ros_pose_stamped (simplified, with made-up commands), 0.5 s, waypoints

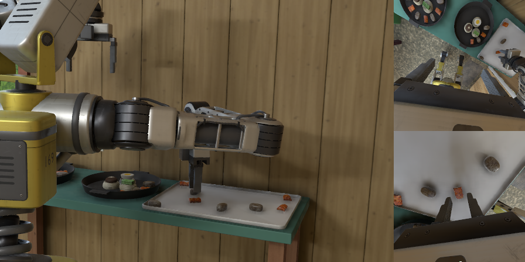R 405 -329 52, 0 0 -100, -94 -35 0, 36. L 402 -31 372, 0 0 -100, 0 -100 0, 110. Base. Camera -944 -415 422, 99 6 -16, 7 -100 3
right_pose: {position: {x: 0.4048, y: -0.3287, z: 0.0521}, orientation: {x: 0.822, y: -0.570, z: -0.002, w: 0.001}}
right_gripper: {position: 0.0361}
left_pose: {position: {x: 0.4020, y: -0.0310, z: 0.3721}, orientation: {x: 1.000, y: 0.001, z: 0.000, w: 0.001}}
left_gripper: {position: 0.1100}
base: {forward: 0.0000, left: 0.0000, turn_left: 0.000}

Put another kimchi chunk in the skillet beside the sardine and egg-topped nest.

right_pose: {position: {x: 0.4052, y: -0.3301, z: 0.0383}, orientation: {x: 0.824, y: -0.566, z: -0.001, w: 0.000}}
base: {forward: -0.0001, left: 0.0000, turn_left: 0.000}
